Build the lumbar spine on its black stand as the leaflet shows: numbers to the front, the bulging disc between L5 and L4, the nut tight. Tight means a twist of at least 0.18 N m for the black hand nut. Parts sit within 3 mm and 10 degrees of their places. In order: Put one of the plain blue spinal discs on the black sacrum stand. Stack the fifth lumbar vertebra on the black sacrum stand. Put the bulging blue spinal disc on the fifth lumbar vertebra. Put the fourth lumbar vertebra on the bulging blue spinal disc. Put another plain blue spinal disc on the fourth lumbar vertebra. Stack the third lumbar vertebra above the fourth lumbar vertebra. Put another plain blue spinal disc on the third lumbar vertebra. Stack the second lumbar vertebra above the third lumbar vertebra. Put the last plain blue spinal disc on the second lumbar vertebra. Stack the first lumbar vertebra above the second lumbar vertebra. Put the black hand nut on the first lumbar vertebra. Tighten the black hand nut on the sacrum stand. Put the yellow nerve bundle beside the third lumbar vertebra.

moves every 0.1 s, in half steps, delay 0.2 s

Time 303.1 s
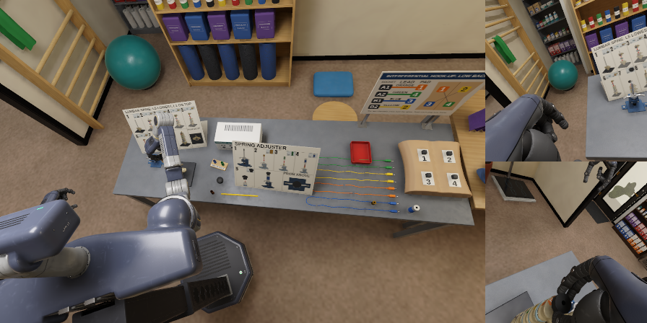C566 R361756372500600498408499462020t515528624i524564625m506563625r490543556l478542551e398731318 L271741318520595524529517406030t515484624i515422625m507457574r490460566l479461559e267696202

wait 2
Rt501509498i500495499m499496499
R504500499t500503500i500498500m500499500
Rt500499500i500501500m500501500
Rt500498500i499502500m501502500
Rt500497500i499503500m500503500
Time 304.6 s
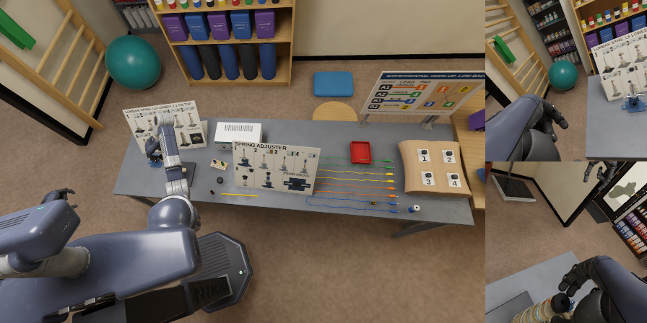C566 R361756372500600498408499462034t515523624i524571626m506571626r490541562l478540556e398731318 L271741318520595524529517406030t515484624i515422625m507457574r490460566l479461559e267696202

hold
R502500498502500500500r500499501l500500502
R502502498r500499501l501500501
R504504497502500502500r500499501l501500501
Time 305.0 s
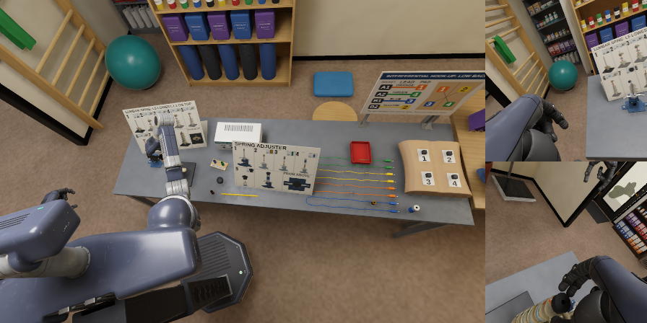C566 R361756372500600498408499462034t515522624i524571626m506571626r490541565l478540558e398731318 L271741318520595524529517406030t515484624i515422625m507457574r490460566l479461559e267696202

hold
hold
hold
Rt500505500i500494500m500494500
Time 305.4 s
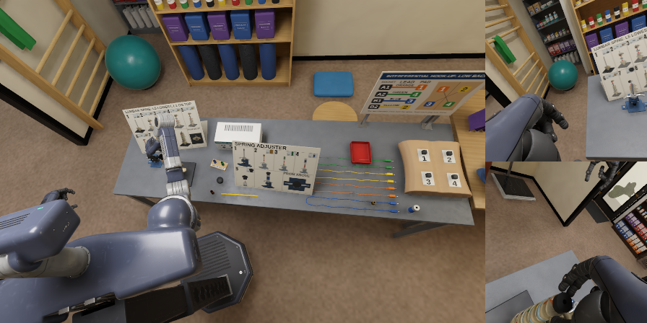C566 R361757372500600500408500462034t515522624i524571626m506571626r490540566l479540559e399732317 L271741318520595524529517406030t515484624i515422625m507457574r490460566l479461559e267696202

R500498498
Rt500505500i500493500m500494500
R500498498500502500500t500505500i500493500m500494500
Rt500500499i500498500m500494500
Rt500502499i500497499m500498499
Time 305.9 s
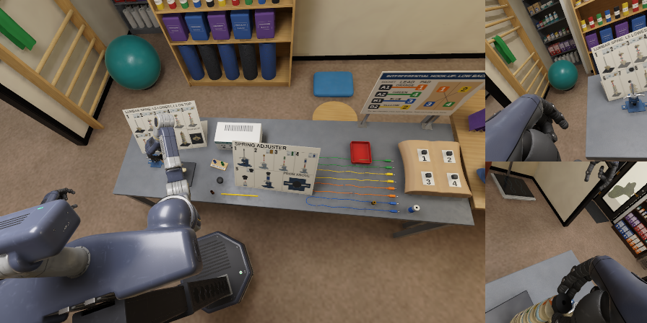C566 R361757372500600500408500462024t515527625i524566626m506566626r490540566l479540559e398732317 L271741318520595524529517406030t515484624i515422625m507457574r490460566l479461559e267696202

Rt501509498i499495498m500497498r500500499
R504500499500504500500t501515497i499492498m499495497r500500497l500500497
R504500499502520500500i499493498
R502498500502540500500i499492498m500494498r500500497
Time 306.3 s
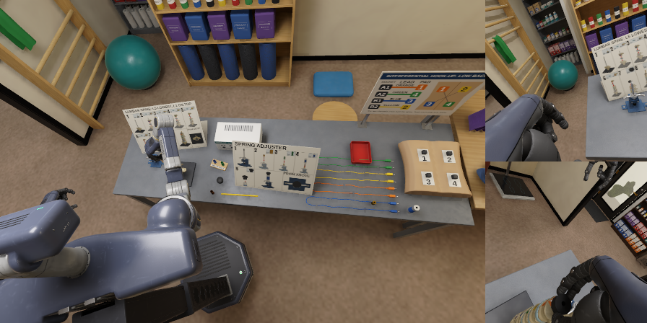C566 R361757372500600500407500463021t515527624i524564626m507563626r490540565l479540559e398732317 L271741318520595524530517406030t515484624i515422625m507457574r490460566l479461559e267696202

R502498498500566500500m500494498r500500497l501501498
R502500498500588500500t502513496l501501498
R502500500500598500500t502514496r500500497l501501498
R502500500500598500500t503516495i498491497m500493497l500500498e508530426
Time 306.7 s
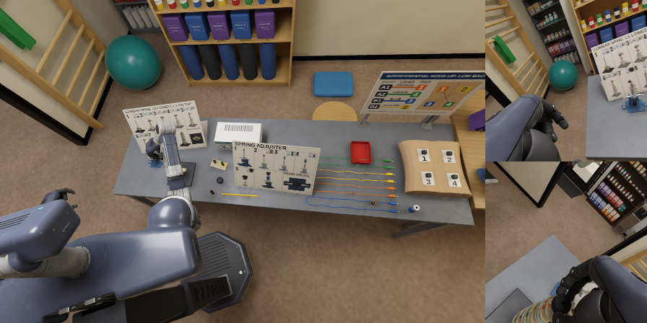C566 R361757372500600500400500502020t514528624i525563626m506563625r490540561l479540555e399737310 L271741318520595524529517406030t515484624i515422625m507457574r490460566l479461559e267696202

R502500498502598500500t503518495r500501497l500500498
R502500498502600500500l500500498
R502498500500600500500i498491497
R502498500500598500500r499501499l500501499
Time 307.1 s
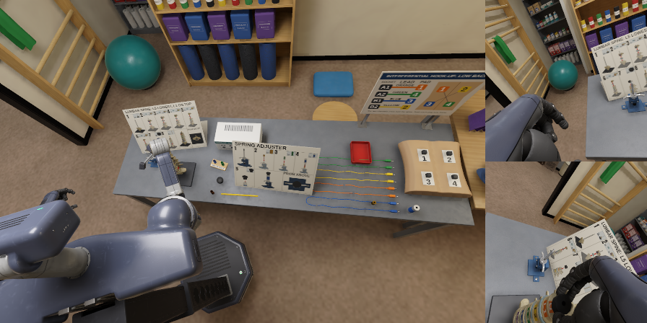C566 R361757372501600500429500570020t514528624i524563626m506563625r490540558l479541553e401743294 L271741318520595524529517406030t515484624i515422625m507457574r490460566l479461559e267696202

R500498500500598500500
R500498500500600500500
R502498500502600500500t504518495r500501499l500500499e440474502
R500498500500600500500
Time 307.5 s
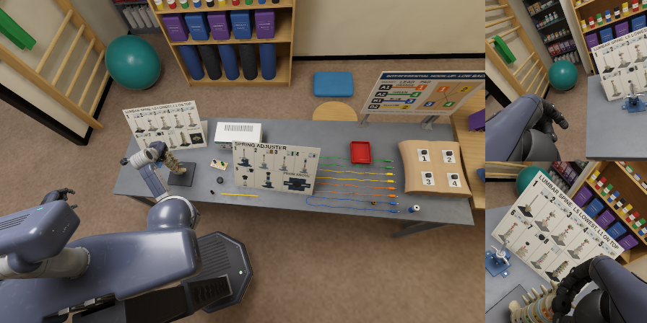C566 R361757372500600500496500600020t514528624i524563625m506562625r490541557l478542552e399744288 L271741318520595524529517406030t515484624i515422625m507457574r490460566l479461559e267696203

R500498500500600500500
R500498500500600498500
R502498500498600498500
R502498500498600500500
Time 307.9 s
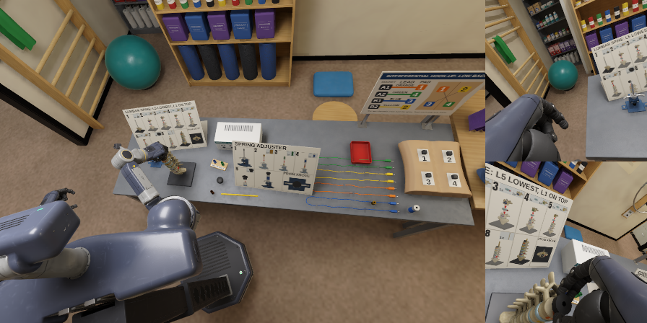C566 R361757372500600501566499575020t514528624i524562625m506563625r490542556l478541551e386737290 L271741318520595524530517406030t515484624i515422625m507457574r490460566l479461559e267696203

R502498502500600500500e436412551
R502496500500596500500e440402553
R502496500498582500500t506519494r500501500
R502496502498564500500e480428552
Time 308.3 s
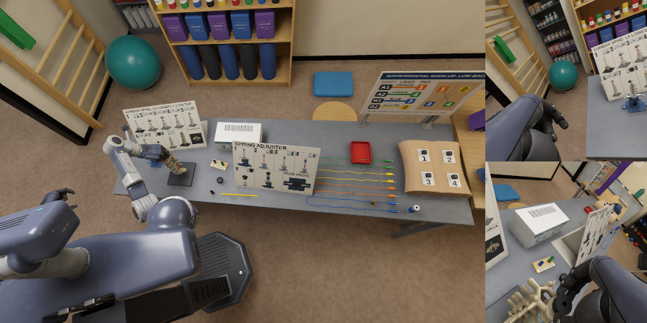C566 R361757372501600501600499508020t513528624i524562625m506563625r490542556l478541551e372722299 L271741318520595524530517406030t515484624i515422625m507457574r490460566l479461559e267696203

R502496500498536500500
R502496500
Rt506517495i498490497m500491497
hold
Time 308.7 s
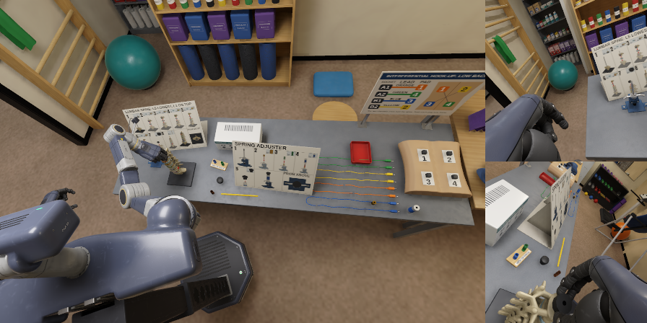C566 R361757372501600501595499470019t514529624i524563626m506564625r490543556l478541551e366708309 L271741318520595524530517406030t515484624i515422625m507457574r490460566l479461559e267696203

Rt504513497i498492498m500493498
Rt501505499i500497499m500498499
R502496502500496502500t499499500i500501500m500501500
R502496502500486502500t500498500i500502500m500502500
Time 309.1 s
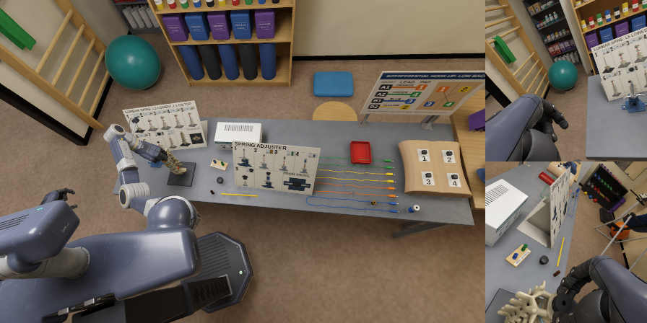C566 R361757372501600501595499470020t515528624i524564626m506563626r490543556l478541551e366708309 L271741318520595524529517406030t515484624i515422625m507457574r490460566l479461559e267696202

R502496500498470500500t500497500i500503500m500503500
R502498500498448500500t500496500i500504500m500504500
R504500497498428500500t500496500i500506500m500506499r500498503l500499503
R503500495500412500500t501497500m500504499r500497504e516562428
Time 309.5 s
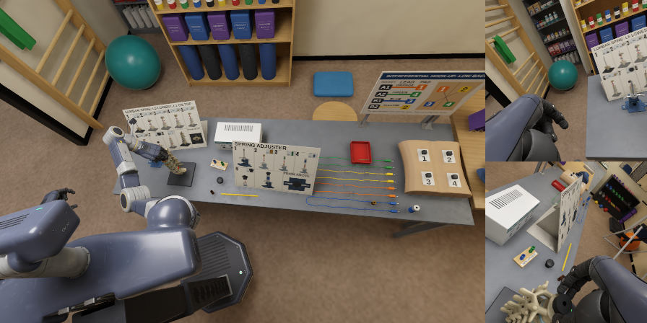C566 R361756372500600501599500486026t514526624i524567626m506567626r490543556l478541551e366710306 L271741318520595524529517406030t515484624i515422625m507457574r490460566l479461559e267696203

R502498498500404500500r500498506l501498506
R504498497500400498500l501499503
R504500497500398498500
R504500499500400500500r500500502l500500502
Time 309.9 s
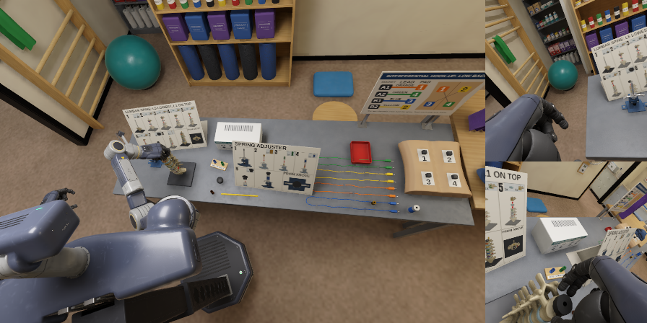C566 R361756372500600500585500552034t515522624i524572626m506572625r490540561l478539556e370723291 L271741318520595524529517406030t515484624i515422625m507457574r490460566l479461559e267696202

R502498500500400500500r500500502
R502500500500400500500r500500502
R504500499500400500500r500500502l500500502
R504500499500400500500e536520510
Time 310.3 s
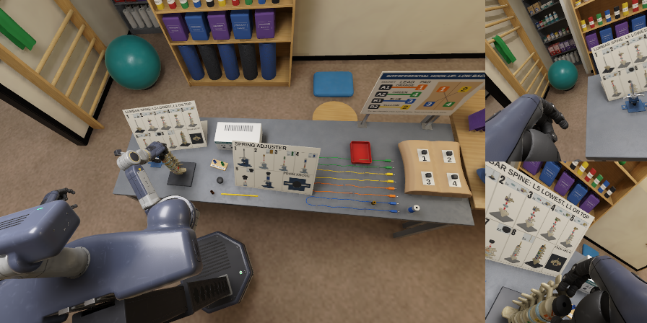C566 R361757372501600500524500597035t515522624i524572626m506572625r490540564l478539558e384737282 L271741318520595524529517406030t515484624i515422625m507457574r490460566l479461559e267696203

R504500497498400500500
R504500497498400500500
R504500499498400502500l501500500
R502500500498398502500
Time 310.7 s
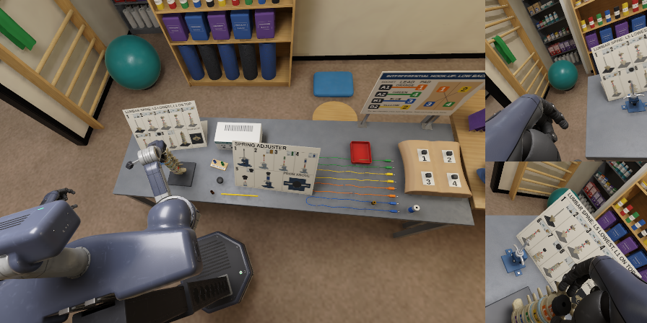C566 R361757372502600500450500586035t515522624i524572626m506572625r490540566l478539559e393742284 L271741318520595524529517406030t515484624i515422625m507457574r490460566l479461559e267696203

R502500500498398500500e484470576
R504500499498400500500
R504498499498400500500
R504498499498398500500
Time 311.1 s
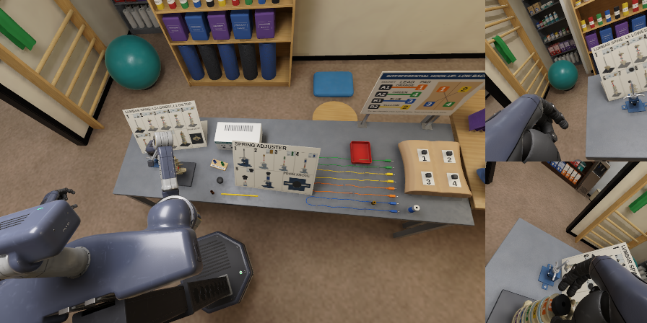C566 R360757372501600501404501526035t515522624i524572626m506572625r490540566l479539559e392739298 L271741318520595524529517406030t515484624i515422625m507457574r490460566l479461559e267696203

R504498499498404500500
R506498499498428500500
R504496499500452500500e517478542
R502496498500462500500e541490542
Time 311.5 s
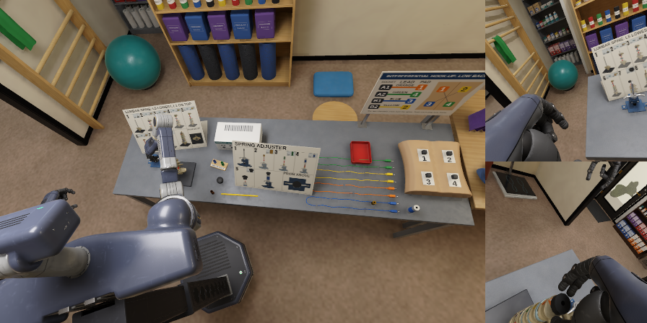C566 R361757372501600501411501455035t515522624i524572626m506572625r490540566l479539559e392730315 L271741318520595524530517406030t515484624i515422625m507457574r490460566l479461559e267696202

R504500497498476500500e542496532
hold
R502498500500498502500
R502498498
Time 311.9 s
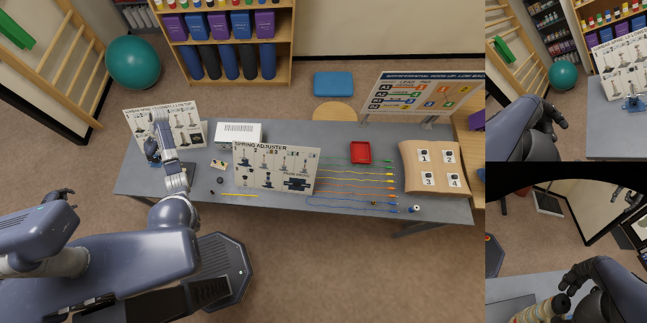C566 R361757372501600500424501435035t515522624i524572626m506572625r490540566l479539559e399727324 L271741318520595524530517406030t515484624i515422625m507457574r490460566l479461559e268696202

hold
hold
hold
R504500497500502500500t500505500i500493499m500496500
hold
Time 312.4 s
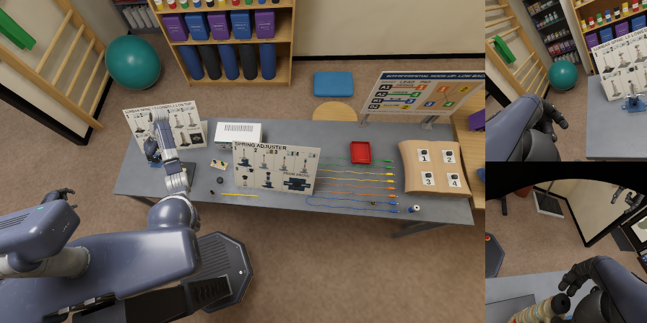C566 R361757372500600500424501435035t515522624i524572626m506572625r490540566l479539559e399727324 L271741318520595524529517406030t515484624i515422625m507457574r490460566l479461559e268696202

Ri500494500m500496500
Rt500504500i500496500m500496500
R502498498500502500500t500504500i499500500m500496500
Rt500499500m500496500
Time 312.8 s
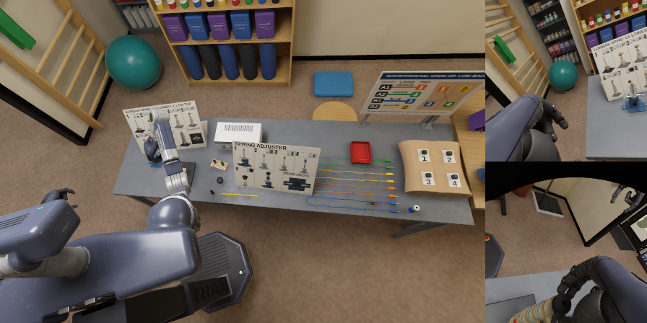C566 R361757372501600500424501435025t515527624i524566626m506567625r490540566l479539559e399727323 L271741318520595524529517406030t515484624i515422625m507457574r490460566l479461559e267696202

Rm500495500
R502500500500504500500t500504499i500498500m500499500
R504500499500522500500t501511498i500495499m500497499r500500498l500500499
R504498499500544500500t501512498i500495499m500497498r500500497l500500497
